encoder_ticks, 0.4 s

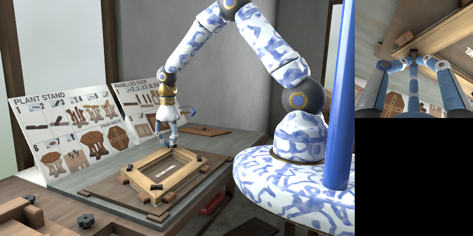R joints -1 33 6 106 -7 42 -87, 510 36 867, 0 -2 -100, -14 99 -2, 8, tips 0 -12 146, 12 6 146, -9 5 146. Torso joints 514. Base. Camera -140 848 1209, 59 -78 -23, -80 -60 -1
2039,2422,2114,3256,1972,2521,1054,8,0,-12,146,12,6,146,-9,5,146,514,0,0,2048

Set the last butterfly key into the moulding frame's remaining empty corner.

2030,2431,2108,3246,1964,2533,1065,0,0,-5,143,5,-2,141,-4,2,144,514,0,0,2048
